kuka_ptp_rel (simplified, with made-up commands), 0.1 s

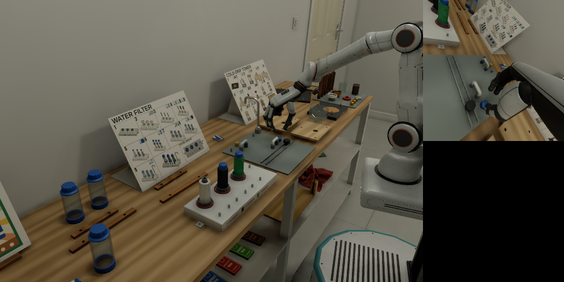R joints 25 6 118 35 45 -93, 573 -115 868, 1 0 -100, 92 40 1, 38, tips 21 37 176, 34 96 178, 9 96 178, -14 57 94, -30 56 84. Torso joints 386. Base. Camera 296 1364 1517, 35 -83 -44, -92 -39 0

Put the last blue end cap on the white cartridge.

PTP_REL {A1 0.44, A2 0.83, A3 0.28, A4 1.25, A5 -0.58, A6 -1.55}
